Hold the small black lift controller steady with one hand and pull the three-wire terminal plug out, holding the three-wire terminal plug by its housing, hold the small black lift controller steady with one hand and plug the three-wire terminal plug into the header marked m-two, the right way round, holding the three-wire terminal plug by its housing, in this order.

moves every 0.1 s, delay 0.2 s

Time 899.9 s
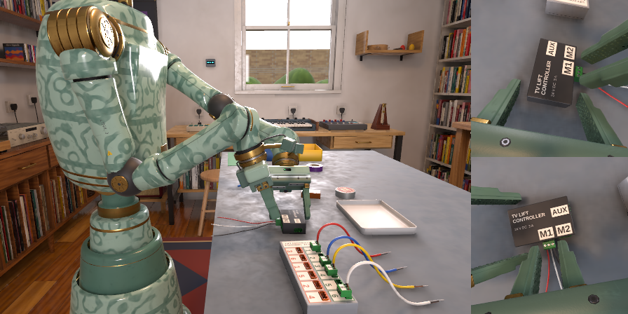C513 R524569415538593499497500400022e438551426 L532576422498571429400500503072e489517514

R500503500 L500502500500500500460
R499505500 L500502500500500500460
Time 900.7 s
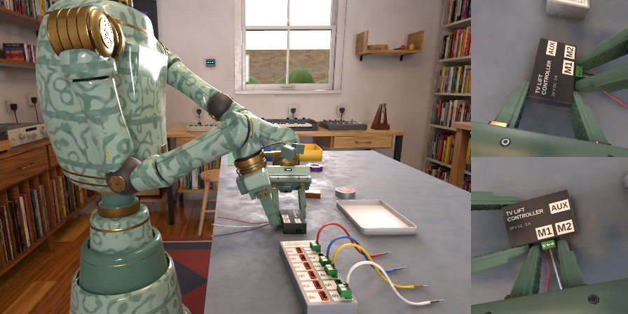C513 R524574415538593498496500400022e436551426 L532576422497571429400500503049e488517514

hold
hold
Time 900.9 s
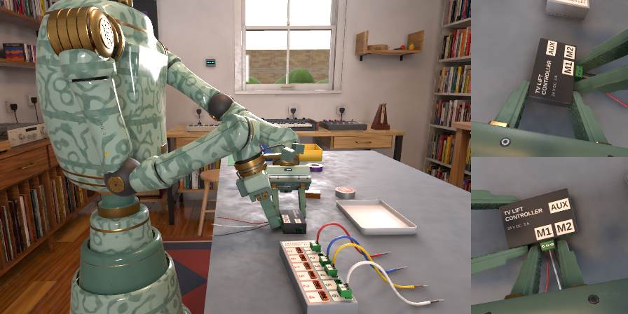C513 R524575415538593498496500400022e436551426 L532576422497571429400500503049e489517514

hold
R500501500500500500478
hold
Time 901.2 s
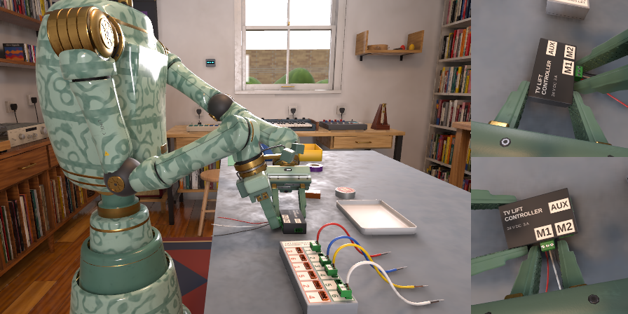C513 R524575415538593498496500400022e436551427 L532576422497571429400500503049e489517514

hold
hold
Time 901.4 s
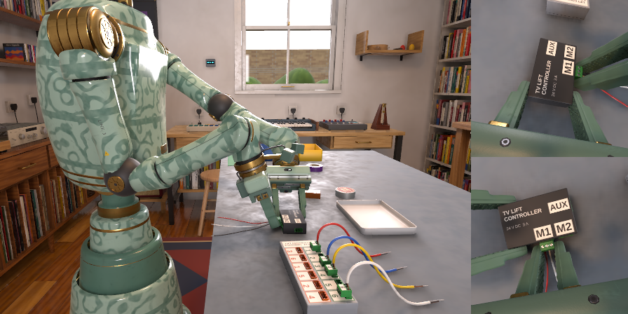C513 R524575415538593498496500400014e436551426 L532576423497571429400500503049e489517514

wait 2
R499501501 L501502500
R497501501 L502502500500499500500
R496501500 L503502499
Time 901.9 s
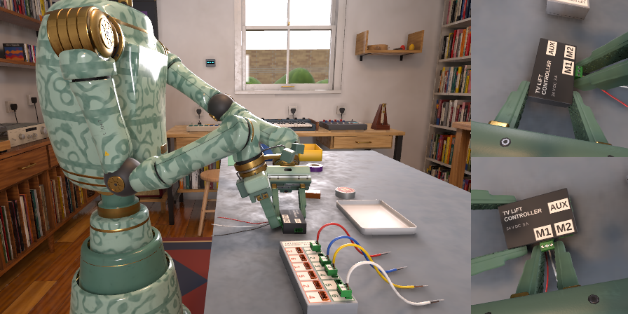C513 R524575415538593498496500400014e436551427 L532576423497571429400499503049e489517514

R494501500 L504502499
R492501501 L505502500
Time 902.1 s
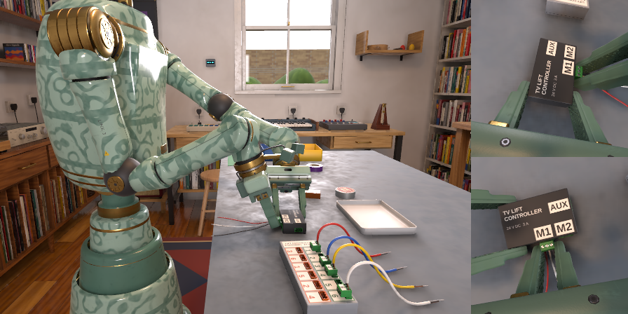C513 R523575415538592498496499400014e435551427 L532576423497570429400499504049e488517514

R491501501
R490501501 L505502501
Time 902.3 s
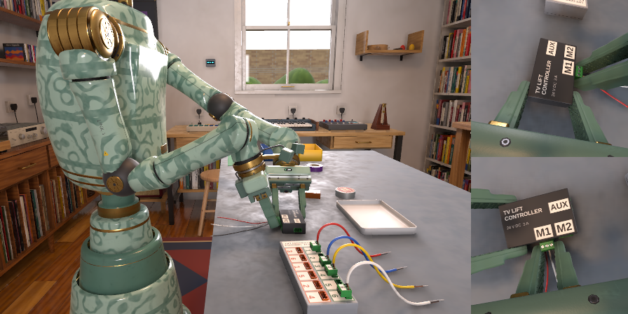C513 R523575415539592498496499400014e434551427 L531576422496570429400499505049e488516513

R490501500 L503502500
R493501498 L498502499500500500500
